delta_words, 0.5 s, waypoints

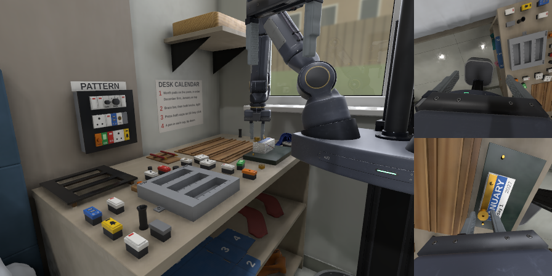R 220 221 1011, 0 100 0, 94 0 -33, 34. L 124 -54 419, 0 100 0, -54 0 84, 110. Base. Camera 1093, -1 21 98, 100 3 0

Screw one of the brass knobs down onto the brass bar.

R right 0 ccw 60 L right 0 tipaway 0 B500500500
